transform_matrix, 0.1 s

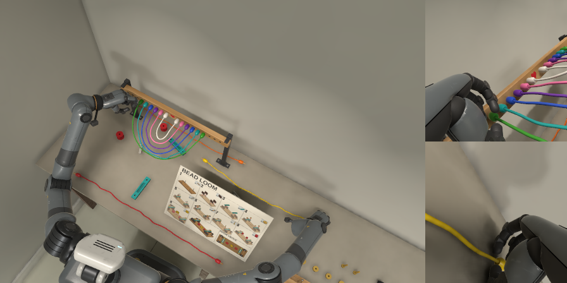R 640 -651 4, 0 -48 -88, 95 -27 15, 7, tips 17 30 107, 25 63 109, 6 44 75, -13 41 67. L 652 317 285, 36 -38 -85, -74 45 -51, 6, tips 17 -30 108, 25 -62 109, 6 -44 75, -13 -41 67. Base. Camera 93 -249 1465, 43 14 -89, 43 -90 7
right matrix: 0.309 0.951 -0.003 0.640 0.832 -0.271 -0.484 -0.651 -0.461 0.147 -0.875 0.004; gripper: 0.007; thumb: 0.017 0.030 0.107; index: 0.025 0.063 0.109; middle: 0.006 0.044 0.075; ring: -0.013 0.041 0.067
left matrix: -0.573 -0.736 0.360 0.652 -0.811 0.447 -0.378 0.317 0.117 -0.508 -0.853 0.285; gripper: 0.006; thumb: 0.017 -0.030 0.108; index: 0.025 -0.062 0.109; middle: 0.006 -0.044 0.075; ring: -0.013 -0.041 0.067
base: 0.000 0.000 0.000

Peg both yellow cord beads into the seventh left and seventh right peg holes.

right matrix: 0.308 0.951 -0.004 0.640 0.834 -0.272 -0.480 -0.650 -0.458 0.145 -0.877 0.001; thumb: 0.017 0.030 0.108
left middle: 0.006 -0.044 0.074
